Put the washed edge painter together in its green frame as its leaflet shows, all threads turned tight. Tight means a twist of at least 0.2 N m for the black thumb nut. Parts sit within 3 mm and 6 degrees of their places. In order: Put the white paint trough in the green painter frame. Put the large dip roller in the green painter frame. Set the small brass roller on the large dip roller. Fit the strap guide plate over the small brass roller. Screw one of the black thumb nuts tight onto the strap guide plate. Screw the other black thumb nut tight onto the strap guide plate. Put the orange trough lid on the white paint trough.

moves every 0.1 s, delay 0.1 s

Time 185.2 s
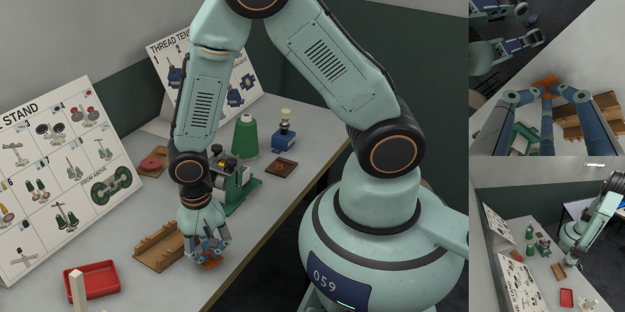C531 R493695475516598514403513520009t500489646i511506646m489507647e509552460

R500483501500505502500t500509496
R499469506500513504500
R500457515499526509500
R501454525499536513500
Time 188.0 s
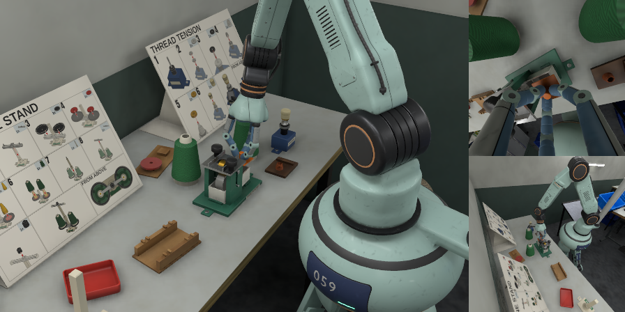C531 R510679547487598484599513498009t500489646i511506646m489506646e534546512

R500500500501500499500
R499501498503499497500
R498502497504499496500
R497503497
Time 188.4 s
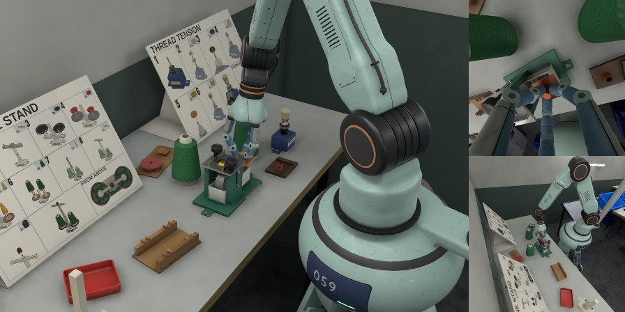C531 R510679547490599487600510499009t500489646i512506646m489506646e533546510

R497504498
R497504498
R497504497
R498504496
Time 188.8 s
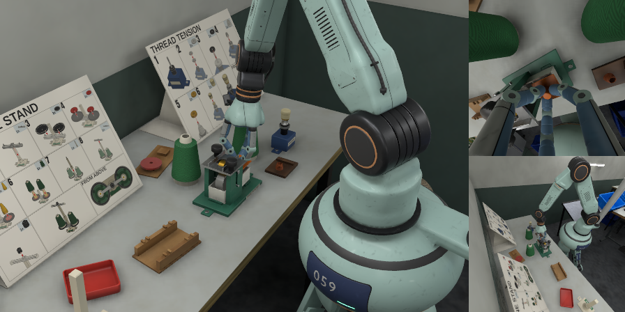C531 R509681546491599488600509499009t500489646i512506646m489506646e531546510

R498505497
R498505499
R499505500
R500504500
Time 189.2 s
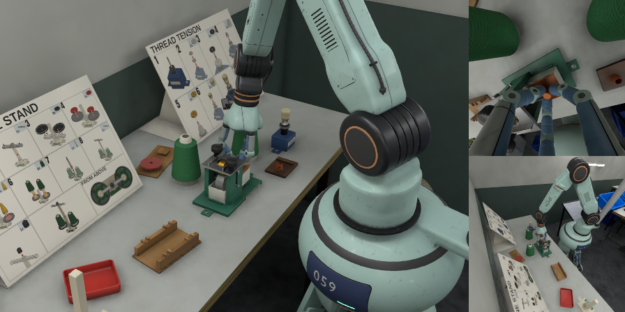C531 R508683545491599488600509499009t500489646i512506646m489506646e530548511

R500504500
R500505500
R500506500
R500500500
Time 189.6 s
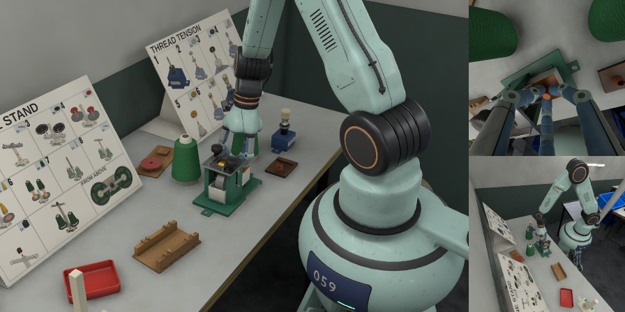C531 R508684545491599488600509499008t500488646i511505646m489506646e529548512

Ri489495494m513494493
hold
R500500500
hold
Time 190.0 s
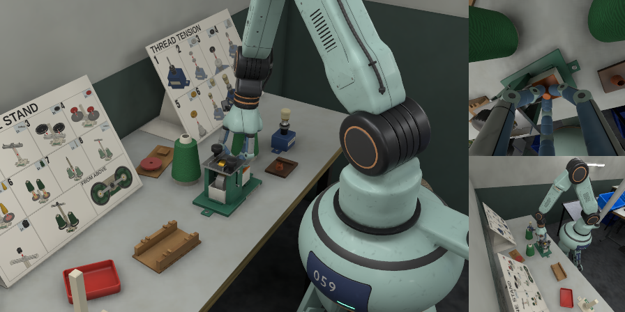C531 R508684545491599488600509499009t500488647i512506646m489506646e529548511

hold
R500496500
R500492500
R500493500
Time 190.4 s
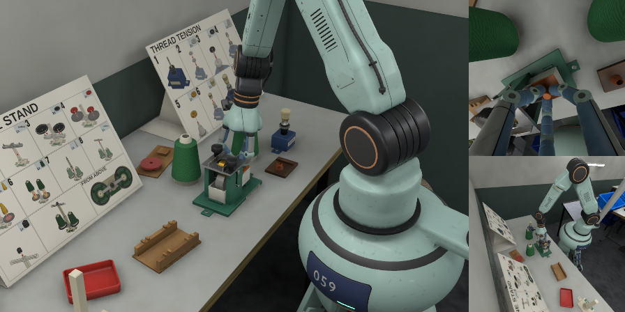C531 R508682545491599488600509499009t500488646i512506646m489507646e530547510

hold
R500500500
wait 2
R499501500
R499502501499499500500
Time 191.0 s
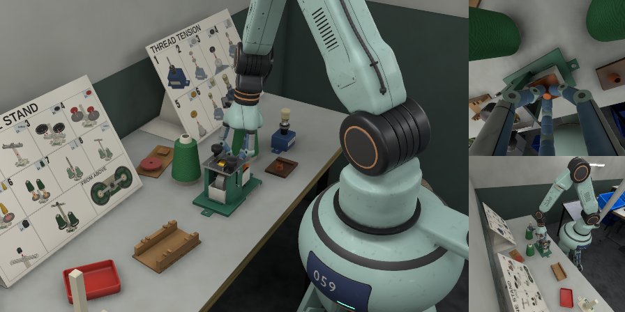C531 R508682545491599488600509499009t500488646i512506646m489507646e530547510

R499503501
R500504500
R500504500
R500504500
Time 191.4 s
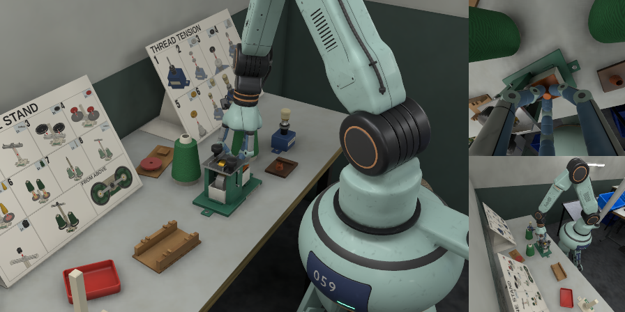C531 R508683545491599487600509500009t500489646i512506646m489507646e530548511

R500504500
R500504500
R500504500
R500500500
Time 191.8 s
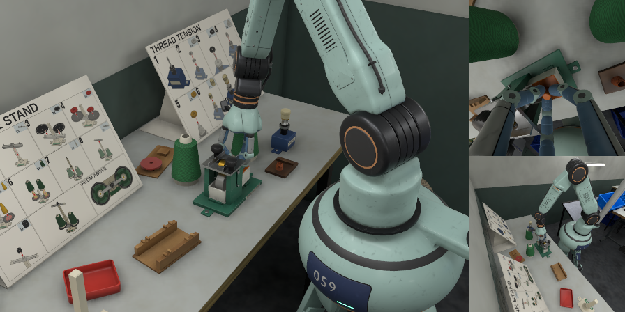C531 R508684545491599487600509500008t500489646i511506646m489506646e529549512

hold
hold
Rt500510495i488495495m512492493
hold
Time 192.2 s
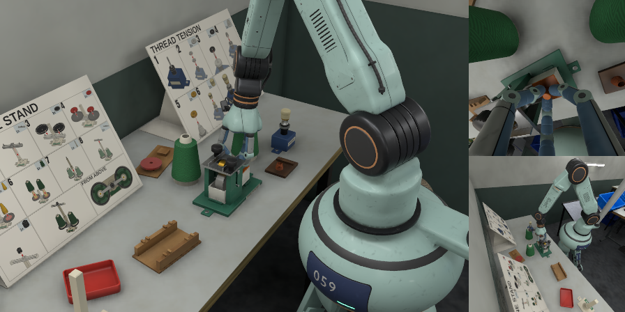C531 R508684545491599487600509500009t500489646i512506646m489506646e529548512

hold
R500496500
R500492500
R500494500
hold
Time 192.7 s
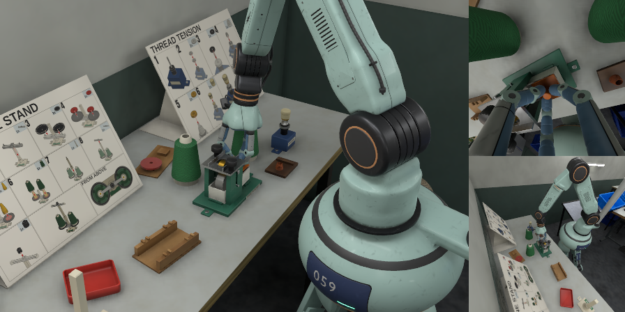C531 R508682545491599487600509500009t500489646i511506647m489506646e530547511

hold
hold
R500501500501500500500
R500502500501500499500
R500503500
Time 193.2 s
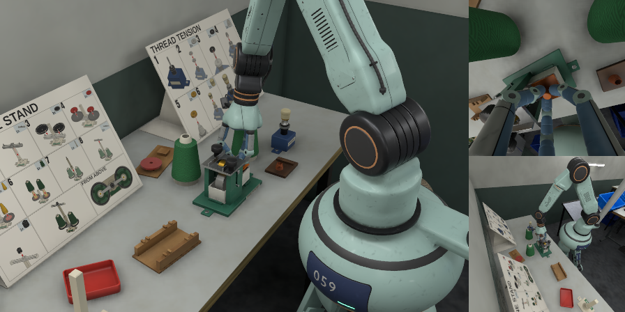C531 R508682545491599487600509500009t500489646i511506647m489506646e530547511

R500504501
R500505501
R500505500
R500505499
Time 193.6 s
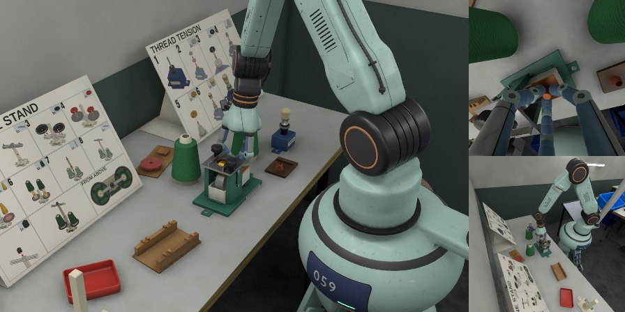C531 R508684545492599488600508500009t500489646i511506646m489506646e529548512

R500500500
Ri489495494m513494493
hold
hold
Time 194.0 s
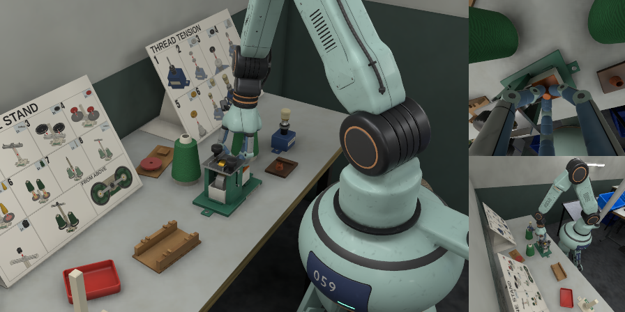C531 R508684545492599488600508500009t500489646i511506646m489506646e529548512

hold
hold
R500500500
R500496500
R500493500
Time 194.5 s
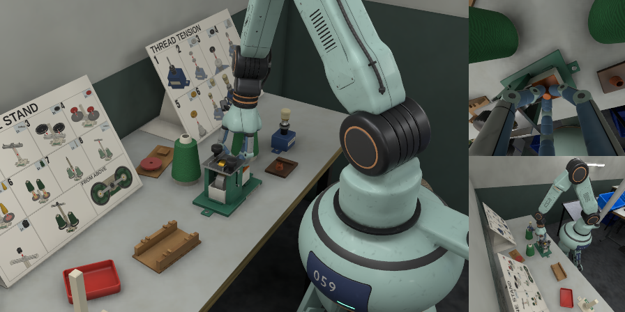C531 R508683545492599488600508500009t500489646i511506646m489507646e529548511

R500494500
hold
hold
hold
R500501499500499500500
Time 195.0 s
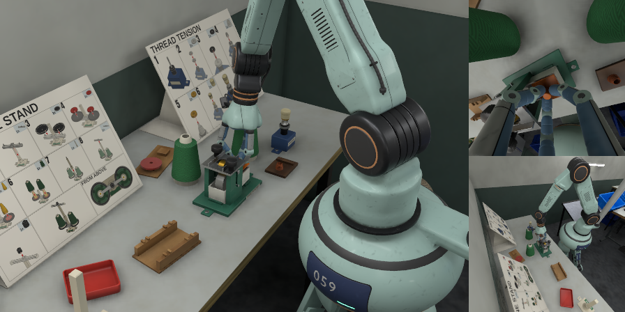C531 R508682545492599488600508500009t500489646i511506646m489507646e530547510

R500502498499497500500
R500503498498496500500
R500503500
R500503500
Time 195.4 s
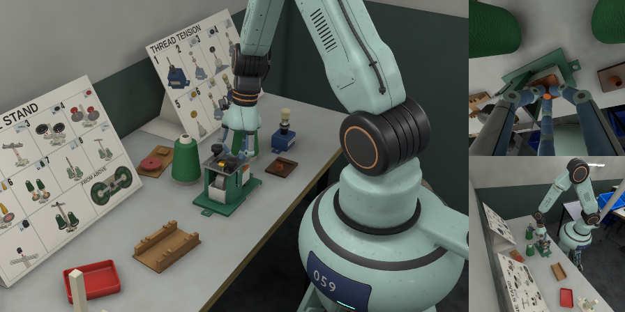C531 R508683545492599486600508504009t500489646i511506646m489507646e530548511

R500504500
R500504500
R500504500
R500504500
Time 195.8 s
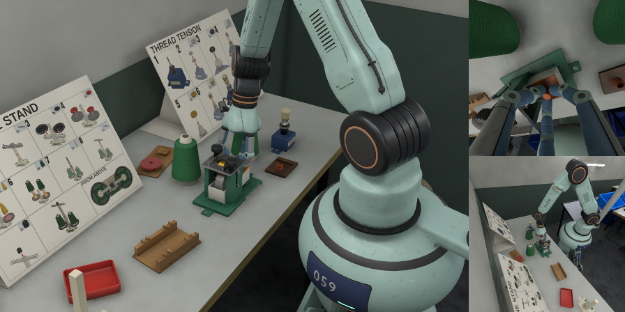C531 R508684545492599486600508504008t500489646i511506646m489507646e529549512

R500500500
hold
hold
hold
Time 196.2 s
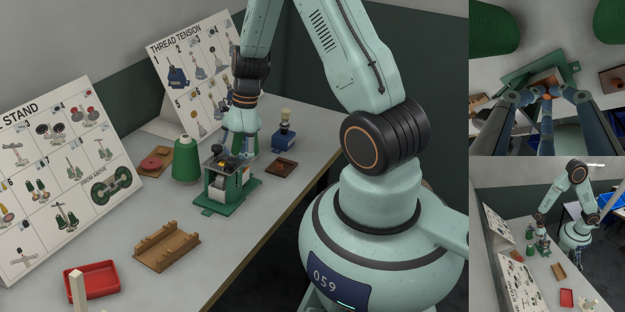C531 R508684545492599486600508504009t500489646i511506646m489507646e529549512

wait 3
R499500499
R498500499
R498500499
R499500499
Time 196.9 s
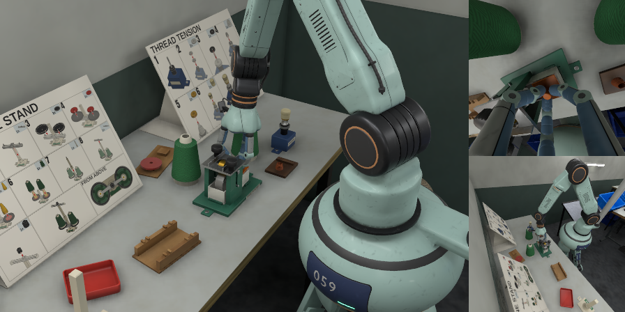C531 R507684544492599486600508504009t500489646i511506646m489507646e529549512

R499500499
hold
hold
hold
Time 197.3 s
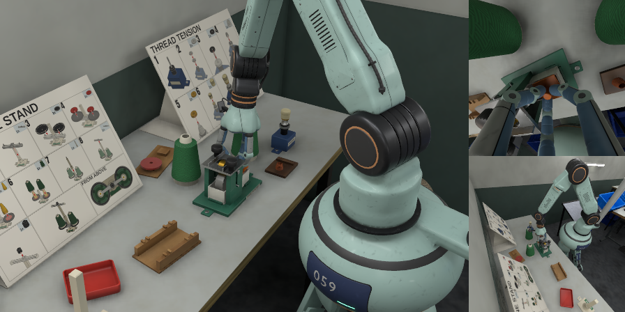C531 R507684544492599486600508504009t500489646i512507646m489507646e529549512

hold
hold
hold
R501501500
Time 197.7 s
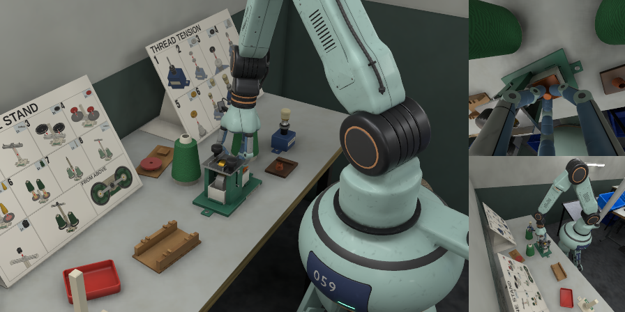C531 R507684544492599486600508504009t500489646i512507646m489507646e529549512

R502501501501500501500
R503501501
R502502500500500500500
R500503500
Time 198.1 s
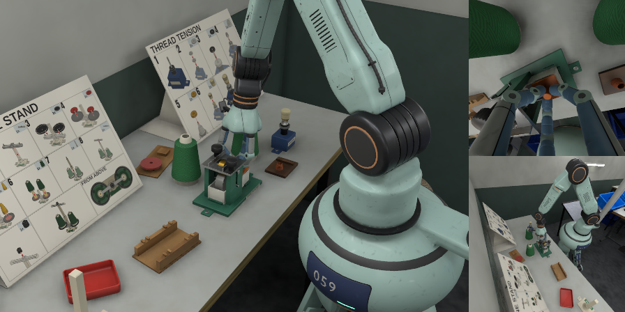C531 R508684545492599486600509504009t500489646i512507646m489507646e529549512

R500504500
R500504500
R500504500
R500500500
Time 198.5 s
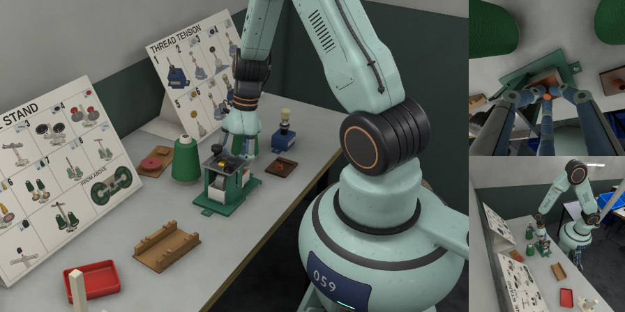C531 R508685545492599486600509504008t500489646i511506646m489507646e528549513

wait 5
Rt500505498i493497497m507496497
Rt500501500i499500500m501500500
Rt500498500i502501500m498501500
Rt500496500i503502500m497502500
Rt500492499i506503499m495503499
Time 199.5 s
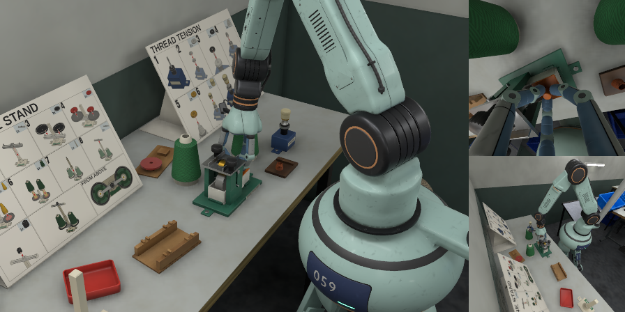C531 R508685545492599486600509504012t500487647i513507646m488508647e529549513

Ri507504500m494503500
Rt500495500i507504501m497501500
R500500500i506504501
R500495500
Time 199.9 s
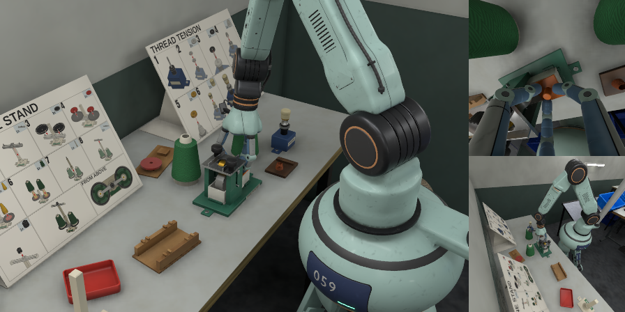C531 R508685545492599486600509504024t500481646i518510645m483510646e529549513

R499484499i504503502
R500470499504501501500i499499501
R501455498512501504500i497498500
R502445495519501506500i496497499
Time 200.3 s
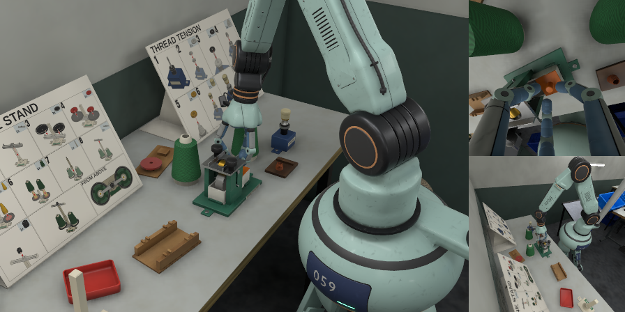C531 R508676545490599491599510504027t500480646i521512647m483510646e535541502

R505443492522501506500
R507453491520501505500i498499500
R507470490514501504500
R506487492508501502500
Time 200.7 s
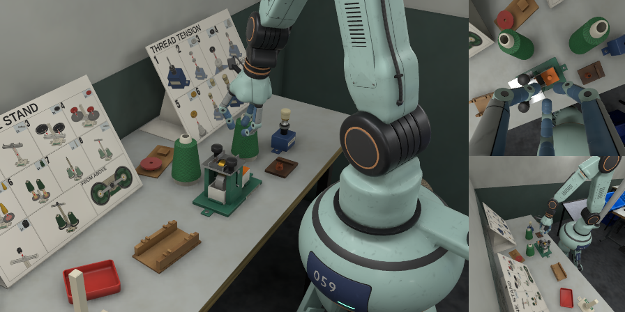C531 R510654542480596521598518507024t500480647i518510646m483510646e551530476

R503496497
hold
hold
hold
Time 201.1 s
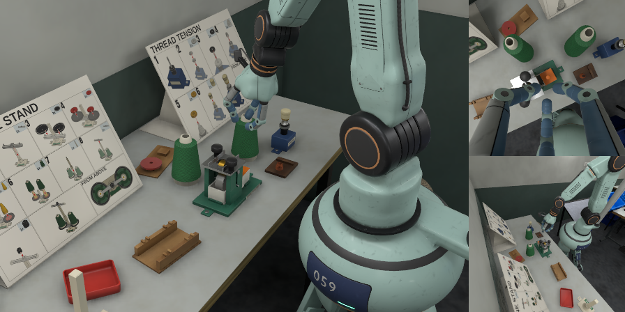C531 R511652541480595525598519507024t500480647i517510647m483510646e552530473

hold
hold
hold
hold
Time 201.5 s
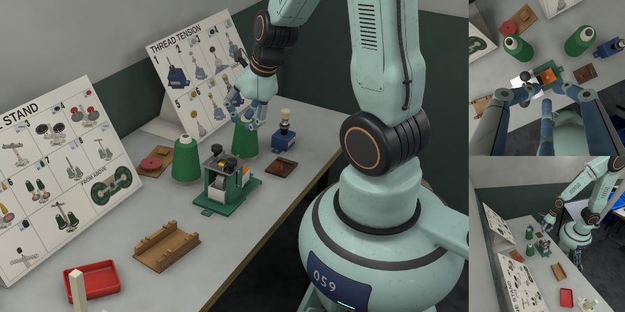C531 R511652541480595525598519507024t500480647i517510647m483510646e552530473

hold
hold
hold
hold
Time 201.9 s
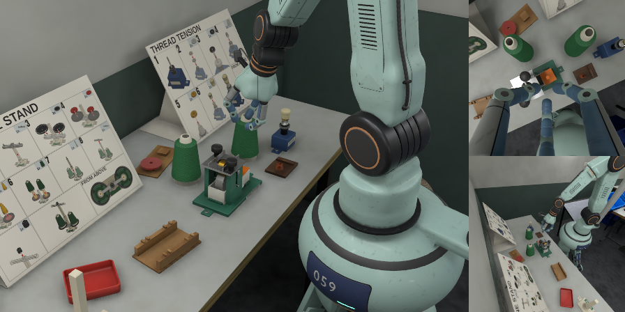C531 R511652541480595525598519507024t500480647i517510647m483510646e552530473

done
